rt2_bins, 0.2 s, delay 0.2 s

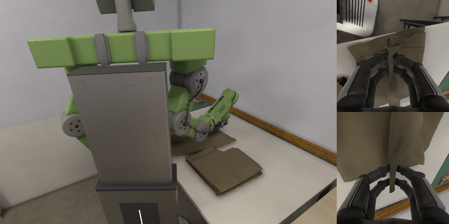R 429 -412 82, 39 10 -92, 75 54 38, 0, tips 19 -9 146, 18 7 147, -18 7 146, -18 -9 146. L 296 -50 61, 25 -9 -96, 92 34 21, 1, tips 19 4 147, 18 -13 147, -18 -9 147, -18 7 147. Base. Camera -581 -155 684, 89 6 -44, 4 -100 -6

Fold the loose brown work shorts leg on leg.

0 117 121 118 133 126 130 255 128 128 128 128 128 128 128 128 128 128 128 128 121 124 123 133 126 125 255 128 128 128 128 128 128 128 128 128 128 128 128 128 128 128
